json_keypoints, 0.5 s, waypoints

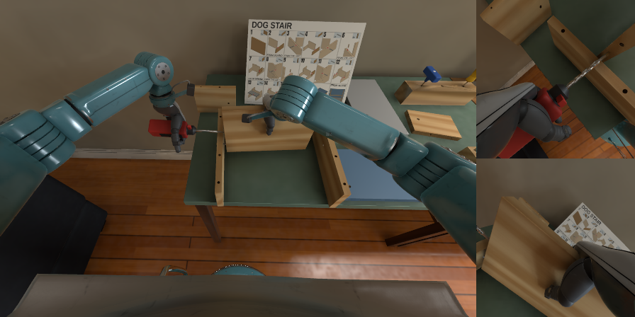R 543 -78 940, 6 2 -100, 100 0 6, 11, tips 9 23 123, 21 48 125, 5 49 125. L 489 188 897, -75 -5 -66, -66 -4 75, 0, tips 19 -23 125, 20 -39 107, 6 -31 87. Base. Camera 134 1 1367, 56 1 -83, 2 -100 0
{"right": {"points": [535.3, -80.6, 1060.2, 527.2, -78.4, 939.5, 558.2, -78.4, 941.5], "thumb": [9.3, 22.7, 123.1], "index": [20.8, 48.1, 124.6], "middle": [4.9, 49.4, 125.1]}, "left": {"points": [578.6, 193.8, 976.0, 482.0, 187.2, 904.4, 495.1, 188.1, 889.4], "thumb": [19.1, -23.5, 125.4], "index": [20.0, -39.2, 106.9], "middle": [5.7, -31.3, 87.1]}, "base": [0.0, 0.0, 0.000]}

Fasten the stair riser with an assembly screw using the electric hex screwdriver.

{"right": {"points": [534.3, -79.9, 1062.3, 530.7, -76.5, 942.0, 550.7, -76.3, 943.0], "thumb": [17.7, 67.6, 103.2], "index": [17.9, 19.3, 106.7], "middle": [5.0, 34.0, 115.5]}, "left": {"points": [577.6, 227.4, 966.7, 481.3, 222.3, 894.4, 494.7, 223.0, 879.4], "thumb": [22.0, -43.9, 122.6], "index": [19.3, -32.8, 101.7], "middle": [6.2, -24.4, 72.0]}, "base": [0.4, 0.0, 0.000]}
